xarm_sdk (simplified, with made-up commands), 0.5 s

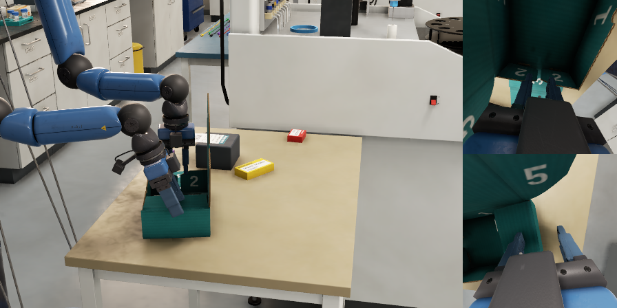R 536 -127 95, 37 9 -92, 25 -97 1, 65. L 467 113 77, 0 0 -100, -97 -25 0, 30. Base. Camera 950 -1414 746, -20 91 -37, 98 21 -1
right.set_servo_cartesian([536.1, -126.8, 94.8, 179.7, -22.4, 14.9])
right.set_gripper_position(591)
left.set_servo_cartesian([467.3, 113.2, 77.3, -179.8, 0.1, -75.2])
left.set_gripper_position(268)
base.move(0.0, 0.0, 0.0)

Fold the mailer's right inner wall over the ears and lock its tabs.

right.set_servo_cartesian([534.3, -106.3, 56.5, 179.9, -30.9, 14.7])
right.set_gripper_position(375)
left.set_servo_cartesian([468.6, 114.6, 67.3, -179.9, 0.0, -75.1])
left.set_gripper_position(280)
base.move(0.2, 0.1, 0.0)
